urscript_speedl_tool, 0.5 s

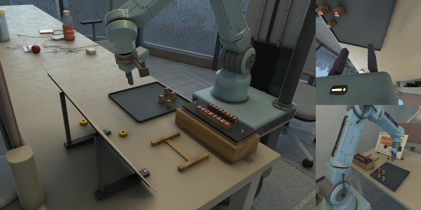R -70 353 788, 13 95 27, -64 29 -72, 50. Camera 1211, 2 49 87, 100 -5 0

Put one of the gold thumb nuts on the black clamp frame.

speedl(in_tool([-0.051, 0.094, -0.001, -0.40, -0.54, -1.84]), a=5)
rq_move(78)
